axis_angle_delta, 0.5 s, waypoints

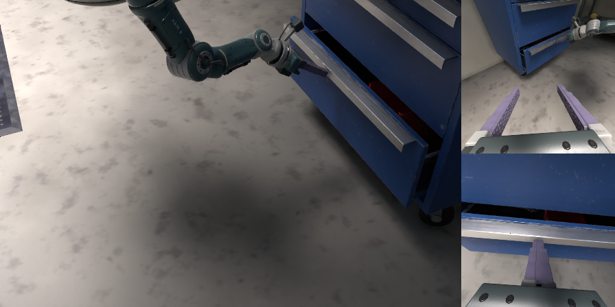R 490 -111 339, 82 -1 -57, 0 -100 0, 0. L 237 352 462, 59 -60 -54, -67 -74 9, 80. Camera -171 -1132 1161, 27 68 -68, 92 -38 -2

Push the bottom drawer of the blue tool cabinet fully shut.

right position: 4.6 0.0 0.0; rotation: 0.49 -0.86 -0.11 0.1
left position: 0.2 0.0 0.0; rotation: -0.13 -0.37 -0.92 0.1
